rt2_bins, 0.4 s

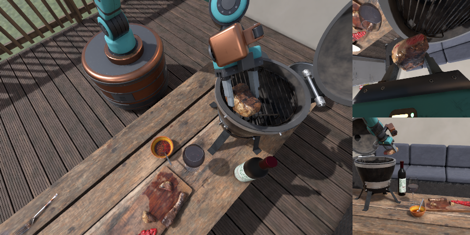R 925 -26 419, 67 -28 -69, 38 93 -1, 63. Camera 997 -310 794, -37 26 -89, 67 74 -6

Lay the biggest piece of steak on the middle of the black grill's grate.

0 134 181 104 129 130 129 115
